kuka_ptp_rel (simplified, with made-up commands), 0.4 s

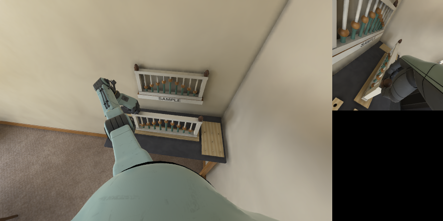R joints -21 52 37 -30 -111 123, 702 123 1055, 1 0 -100, -31 -95 0, 22, tips 18 35 149, 31 76 150, 7 76 149, -13 52 67. Torso joints 830. Base. Head -9 53. Camera 102 -11 1803, 60 -10 -79, -16 -99 0

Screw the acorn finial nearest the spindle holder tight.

PTP_REL {A1 0.20, A2 2.15, A3 -4.40, A4 1.45, A5 0.46, A6 3.74}
GRIP(7.6)
